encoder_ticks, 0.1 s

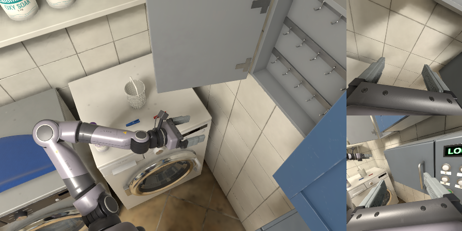R joints -3 31 67 138 -64 87 -16, 289 -336 264, 71 70 -7, 70 -72 -5, 94. L joints 29 119 -18 137 46 -32 -91, 447 372 292, 95 -1 -30, 4 -98 17, 94. Torso joints 330. Camera 193 -30 1136, 21 49 -85, 90 -43 -2
2018,2396,2809,3616,1315,3042,1862,94,2381,3401,1839,3605,2572,1682,1014,94,330

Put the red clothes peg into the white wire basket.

2018,2398,2809,3616,1315,3042,1863,94,2367,3476,1745,3600,2482,1771,1073,94,330
